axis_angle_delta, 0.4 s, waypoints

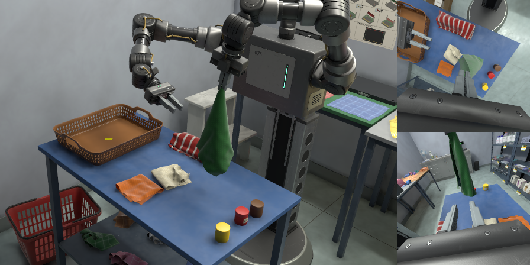R 519 -131 254, 1 95 -30, 100 -1 0, 28. L 515 72 402, -3 -21 -98, -18 96 -20, 2. Base. Camera 1591 918 947, -67 -58 -47, -68 73 7

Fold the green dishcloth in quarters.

left position: 0.0 0.1 0.0; gripper: 0.0
base: 0.0 0.0 0.0
